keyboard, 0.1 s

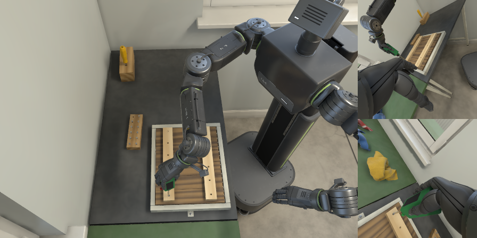R -37 983 372, -3 100 0, -90 -2 -43, 35, tips 9 17 107, 20 65 109, 1 66 110, -15 65 105, -27 46 93. L 371 976 307, 0 100 0, 88 1 -47, 81, tips 13 10 103, 18 -89 104, 3 -90 105, -11 -90 102, -24 -88 86. Base. Camera 1993, 0 84 54, 100 0 0

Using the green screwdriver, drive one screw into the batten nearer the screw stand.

R> f1 x15
